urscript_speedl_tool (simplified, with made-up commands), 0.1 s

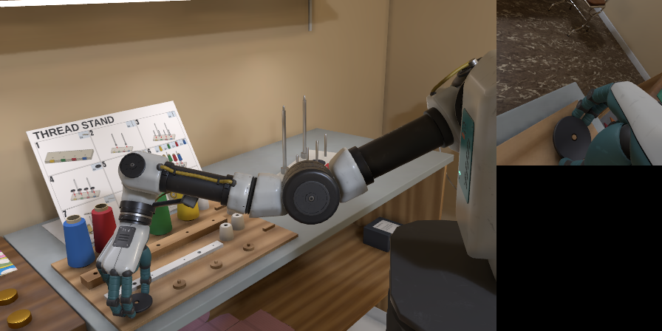R -228 496 683, 0 100 0, -28 0 -96, 49, tips 15 15 124, 24 79 125, 6 78 125, -10 41 58, -21 40 52. Base. Camera 523, -2 34 94, 100 5 0

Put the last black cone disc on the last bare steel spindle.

speedl(in_tool([0.019, -0.072, -0.048, -0.01, 0.02, 0.26]), a=5)
rq_move(166)
set_thumb([0.000, 0.000, 0.000])
set_index([0.000, 0.000, 0.000])
set_middle([0.000, 0.000, 0.000])
set_ring([0.002, 0.010, -0.014])
set_little([0.000, 0.000, 0.000])
set_base([0.000, 0.000, 0.00])
